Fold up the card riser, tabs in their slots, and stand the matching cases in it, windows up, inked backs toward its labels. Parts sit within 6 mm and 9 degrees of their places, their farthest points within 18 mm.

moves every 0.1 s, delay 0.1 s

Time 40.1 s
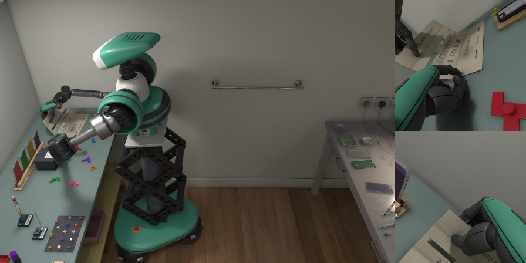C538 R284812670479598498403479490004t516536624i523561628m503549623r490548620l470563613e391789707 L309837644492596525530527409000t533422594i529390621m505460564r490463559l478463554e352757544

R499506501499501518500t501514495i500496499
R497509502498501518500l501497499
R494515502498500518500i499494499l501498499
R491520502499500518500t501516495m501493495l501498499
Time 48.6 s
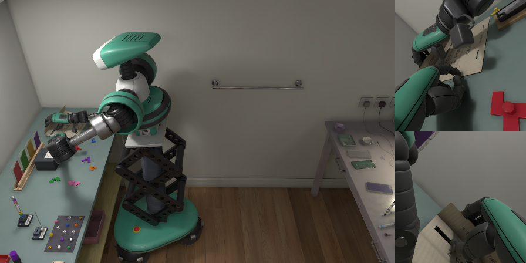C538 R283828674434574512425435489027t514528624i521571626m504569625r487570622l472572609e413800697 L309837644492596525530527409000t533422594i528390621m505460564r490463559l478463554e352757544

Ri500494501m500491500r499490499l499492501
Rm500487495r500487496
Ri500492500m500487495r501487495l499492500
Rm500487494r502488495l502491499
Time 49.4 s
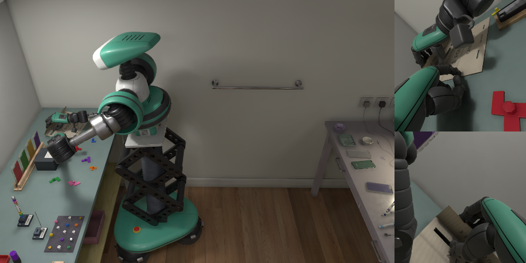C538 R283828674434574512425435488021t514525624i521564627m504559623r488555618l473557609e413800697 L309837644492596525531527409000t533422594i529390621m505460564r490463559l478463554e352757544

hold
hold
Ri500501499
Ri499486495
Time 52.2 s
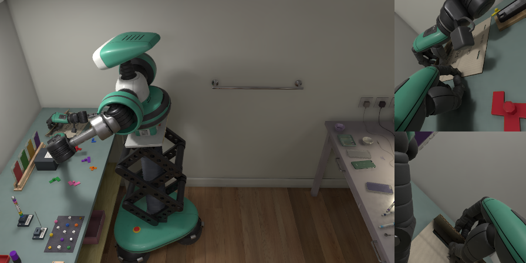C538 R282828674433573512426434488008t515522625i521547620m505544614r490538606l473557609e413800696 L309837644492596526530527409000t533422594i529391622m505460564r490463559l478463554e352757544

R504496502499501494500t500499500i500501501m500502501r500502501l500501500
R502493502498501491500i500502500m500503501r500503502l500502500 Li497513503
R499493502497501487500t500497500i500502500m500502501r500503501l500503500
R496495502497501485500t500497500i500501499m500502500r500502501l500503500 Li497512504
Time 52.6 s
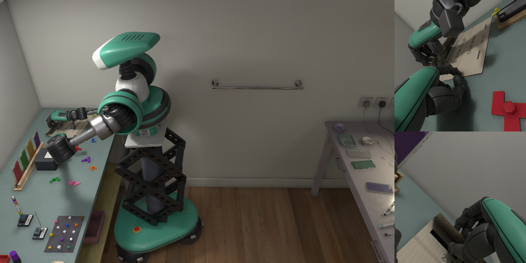C538 R284826675441580511419442490013t515521625i522551622m505547616r490541608l473558609e411798703 L309837644492596526530527409000t533422594i529391621m505460564r490463559l478463554e352757544

R495495501496501483500t500496500i500511502m501512504r500513506l500508500e475483521
R496494500495502483500t500494500i500520503m501524507r500528511l500514501e474484515
R496492499495503483500t500490500i499528503m500524507r498537511l500520500
R496491497495504483500t500487500i499526501m499521505r497530506l499522500
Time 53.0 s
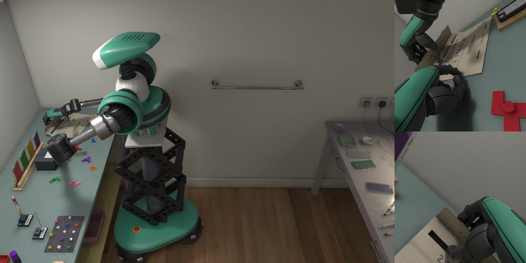C538 R283823675462592507408462495036t515515625i522567624m506565622r490562617l472570610e401791711 L309837644492596525530527409000t533422594i529390621m505460564r490463559l478463554e352757544

R497492497495504483500t500487500i499519501m499520503r498522502l501516499
R497494497496505482500t500493500i500509500m499516501l501508499
R496497496496506482500t500498500l501504499
R493500496496506483500l500503499
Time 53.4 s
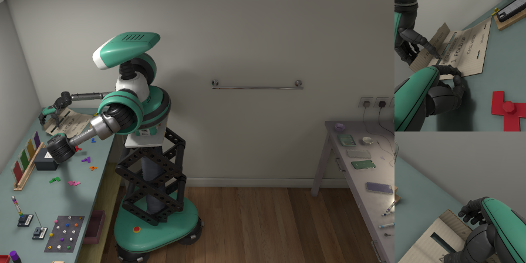C538 R283820673487599503401487504073t515502625i521590626m505589625r487590621l473590609e390787710 L309837644492596525530527409000t533422594i529390621m505460564r490463559l478463554e352757544

R490504497496506483500
R492505497497505483500
R497505496498505483500
R499504496498505484500
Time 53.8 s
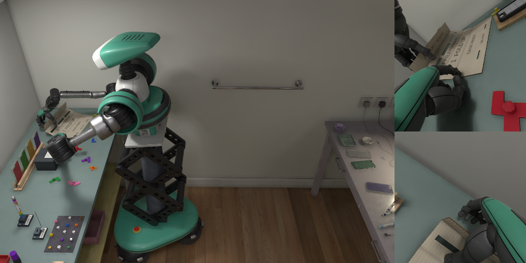C538 R281822671513599498402513512073t515502625i521590625m504591625r487591621l473593608e379783702 L309837644492596525530527409000t533422594i529390621m505460564r490463559l478463554e352757544

R499503496498504486500
R500502498499502491500
R501501500500500496500
R503500500500500498500 Li497513504
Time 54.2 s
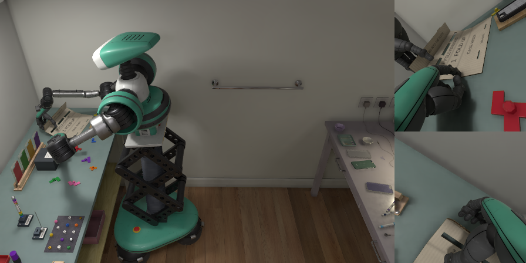C538 R282822670529595495406530516073t515502625i521590625m504591625r487591621l473593608e371778697 L309837644492596526530527409000t533422594i529390621m505460564r490463559l478463554e352757544

R504499500500501498500
R504500499500501497500
R503500499
R502500499499500498500
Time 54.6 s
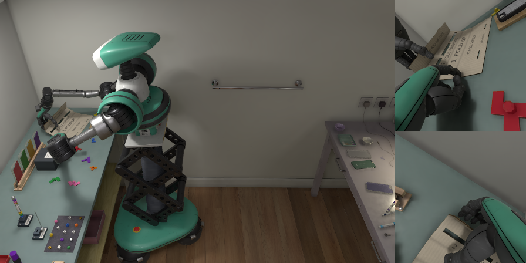C538 R284822669532594495407533517073t515502625i521590625m504591625r487591621l473593608e371778696 L309837644492596525530527409000t533422594i529390621m505460564r490463559l478463554e352757544

R502500500
R500501501500500499500
R499501501 Li497512503
hold
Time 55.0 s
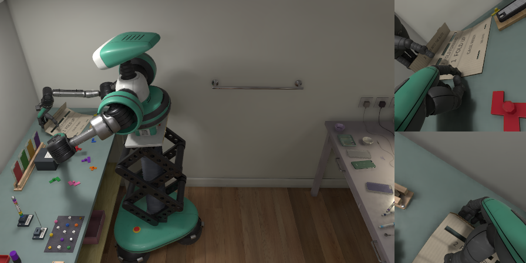C538 R285821669534594494408534517073t515502625i521591625m504591625r487591621l473593608e371778697 L309837644492596526530527409000t533422594i529390621m505460564r490463559l478463554e352757544

R499501500
Li497513504
R502503501500501500500
R506504501
R511499500500501500500
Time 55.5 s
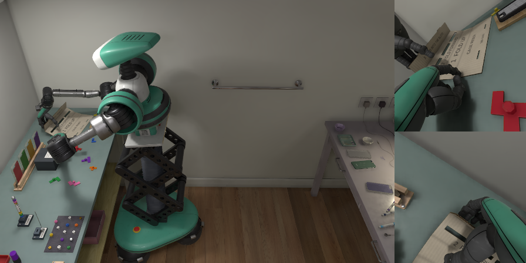C538 R286821669534594494408534518073t515502625i521591625m504591625r487591621l473593608e371779697 L309837644492596525530527409000t533422594i529390621m505460564r490463559l478463554e352757544

R516494499
R519491498500501499500
R520491497
R521491496
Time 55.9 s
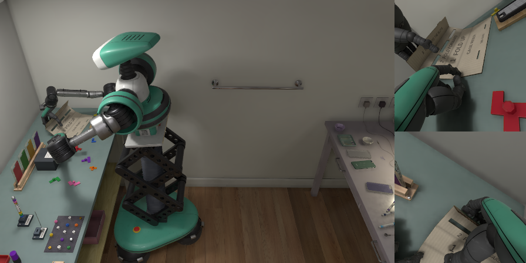C538 R293819669533594494408534519074t515502625i521592625m504591625r487591621l473593608e376782700 L309837644492596525530527409000t533422594i529390621m505460564r490463559l478463554e352757544

R521492496 Li497513505
R521491496l500498501
R521489496i500498501
R522491496 Li497512504
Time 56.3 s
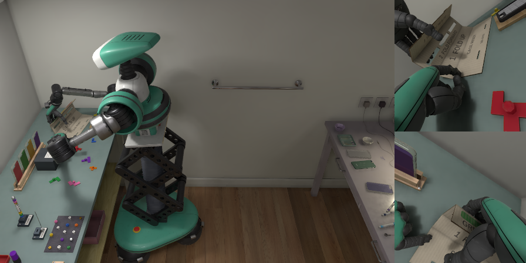C538 R302814667533594494408534519074t515502625i521592625m504592625r487592621l473593608e381785702 L309837644492596526530527409000t533422594i529390622m505460564r490463559l478463554e353757544

R523493496500500499500e511504509 Li497513504
R524496496500500500500i499496500m499497500l500501500
R525500496 Li497513503
R524504495500500501500i499495500m499496500
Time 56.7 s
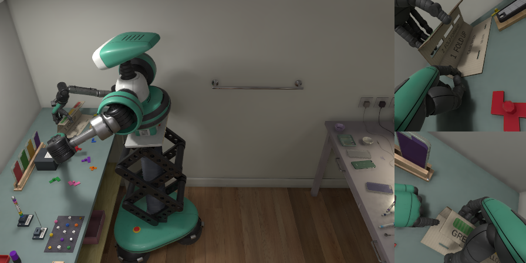C538 R312811665532594494408533519075t515502625i521593626m504593625r487591621l473592608e386787706 L309837644492596526530527409000t533422594i529390622m505460564r490463559l478463554e353757543

R523506496501500502500 Li497512503
R518506497i500494500m500495500
R511505499500500501500
R505503500
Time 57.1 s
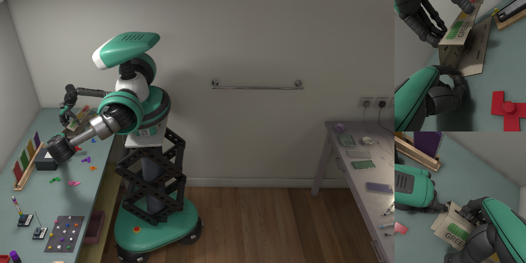C538 R321813662530595494407530519075t515502625i521593625m504593625r487591621l473592608e394790708 L309837644492596526530527409000t533422594i529390621m505460564r490463559l478463554e352757544

Ri500494500m500495500
hold
Rm500495500 Li497512504
Ri499495501
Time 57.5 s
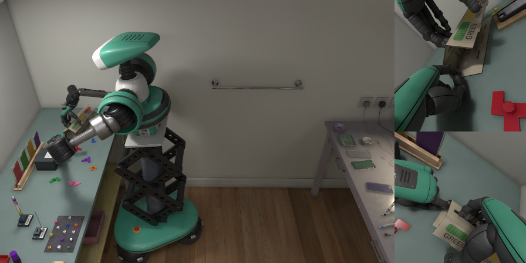C538 R323813662529595494406530519074t515502625i521591625m504591625r487591621l473592608e395790709 L309837644492596526530527409000t533422594i529390621m505460564r490463559l478463554e352757544

R498501501t500503500i500496501m500499500r500495500l499495501
R497502501501500501500t500509500i500498501m500500499r500489500l499490501
R496503501501500503500t500511500i500499500m500501500r500487500l500489500
R495504501501500503500t500510500i500501500r500489500l500493499
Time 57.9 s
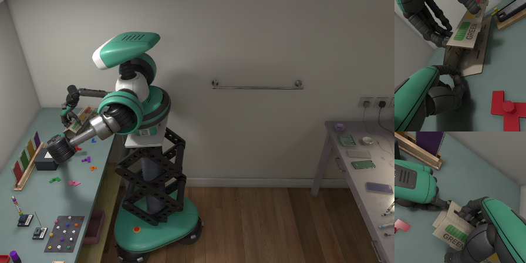C538 R322814662529596495406529519069t515506625i521590626m504591625r487586621l473585610e395790709 L309837644492596526530527409000t533422594i529390621m505460564r490463559l478463554e352757544

R496504501500500503500t500509500r500501500l500499499
R496504501500500503500t501504500i500496500m500497500l500507500
R496505501500500503500t501503499i500494500m500496500r500502500l500506500
R496505501501500502500t501504499i500492500m500495500r500499500l500502500
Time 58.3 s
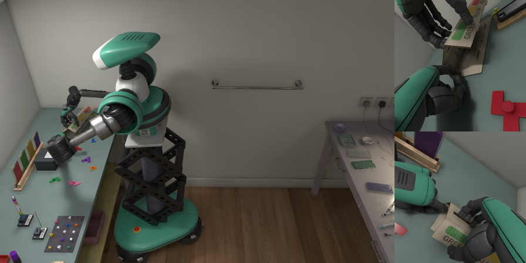C538 R321814663523597495405524519057t515517625i521590626m504590625r487582621l473581609e397790709 L309837644492596525530527409000t533422594i528390621m505460564r490463559l478463554e352757544

R496505501501500502500t500506499i500492500m500495500l500498500
R496505501501500503500t500507499i500492500m500495500l500497500
R497505501500500503500t500508499i500491500m500495500r500498500l500496500
R498505501500500502500t500508499i500491500m500495500l499496500 Li498513504
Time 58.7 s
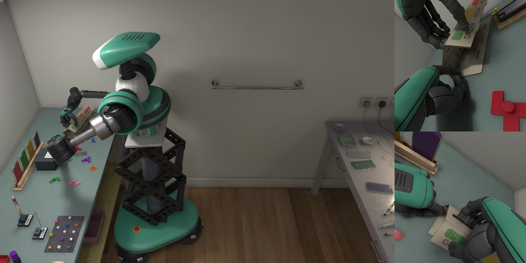C538 R320815663518598497404519520045t516523623i521583625m504582625r487582621l473582609e398791710 L309837644492596526530527409000t533422594i528390621m505460564r490463559l478463554e352757544

R498505501501500502500t500508498i500491499m500495499r500498500l499496500
R499504501501500502500t500505499l500496500
R499505501501500503500t500501500i500495499m500498500l500496500
R499505501501500504500r500499500
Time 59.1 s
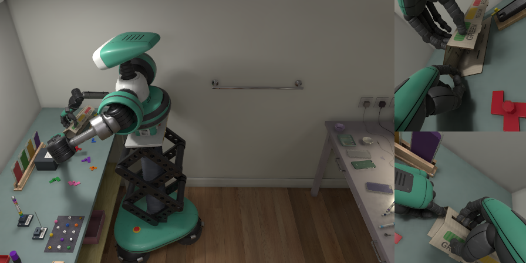C538 R320816663514599497403514520035t516528623i521580625m504576624r487580621l472577609e400791711 L309837644492596526530527409000t533422594i529390621m505460564r490463559l478463554e352757544

R499506501501500507500i500495500
R500508501502500511500
R500510501503500514500t500503500m500499500r500499500l500499500
R500511501504500515500i500496500 Li497514504
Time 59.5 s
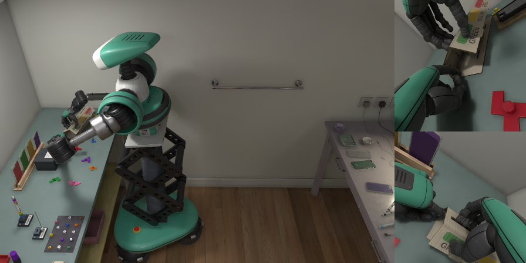C538 R320817663502600499402502520035t516526623i521577625m504576625r487579621l472575609e405791713 L309837644492596525530527409000t533422594i529390621m505460564r490463559l478463554e352757544

R499511501504500516500
R497511502504500516500t500503500i500498500
R496512502504500516500t500502500
R495512502504500516500t500501500i500501500m500501500
